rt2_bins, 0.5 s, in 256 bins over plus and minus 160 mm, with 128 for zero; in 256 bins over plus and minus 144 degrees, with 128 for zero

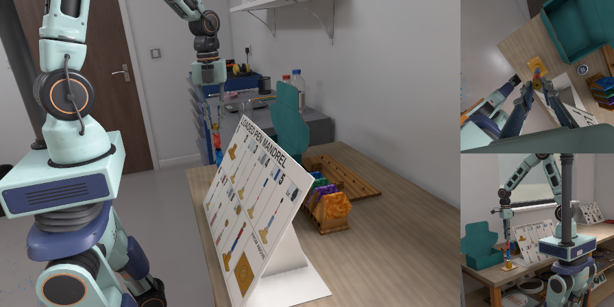R 381 169 229, -1 0 -100, 96 -29 -1, 22. Base. Camera 237 -737 501, 18 90 -39, 97 -23 -9

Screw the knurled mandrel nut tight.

0 128 128 128 128 128 117 255 128 128 128
